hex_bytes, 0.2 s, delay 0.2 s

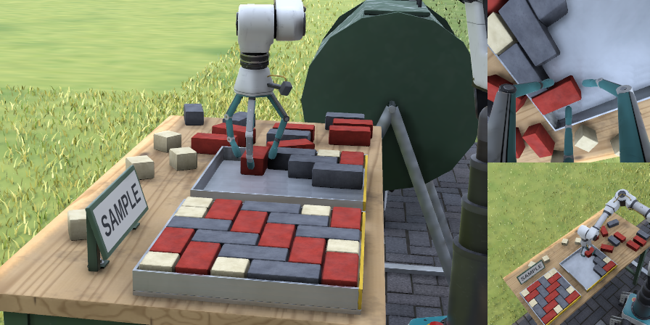R 30 474 1689, 1 99 11, -93 5 -37, 69, tips 0 -42 199, 33 20 199, -36 20 199. Base. Camera 518, 0 28 96, 100 -2 0

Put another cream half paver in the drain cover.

7F87F67A980080080099B800800800800800800800800800800800800
